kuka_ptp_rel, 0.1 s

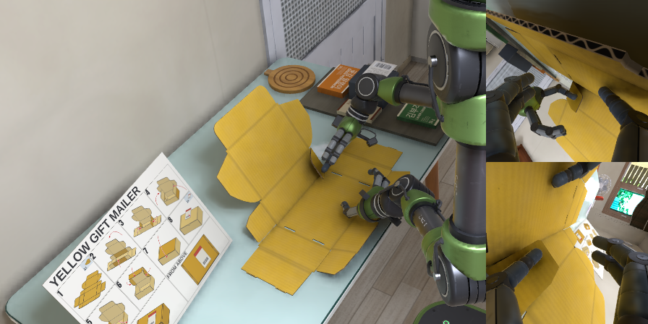R joints 7 1 81 33 -68 -115, 501 -84 83, 9 93 -36, -38 37 85, 70, tips 0 -44 144, 12 43 145, -12 43 145. L joints -52 -17 91 -49 -51 -6, 396 -61 44, 63 -64 -44, 42 75 -51, 91, tips 0 54 146, 12 -53 147, -12 -53 147. Torso joints 681. Base. Camera -85 919 1114, 50 -57 -65, -82 -56 -14

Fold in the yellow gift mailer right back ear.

R: PTP_REL {A1 -0.59, A2 1.23, A3 -2.31, A4 0.16, A5 1.22, A6 -0.12}
R: GRIP(69.9)
R: SET_thumb({thumb_x 0.0, thumb_y 0.8, thumb_z 1.0})
L: GRIP(109.0)
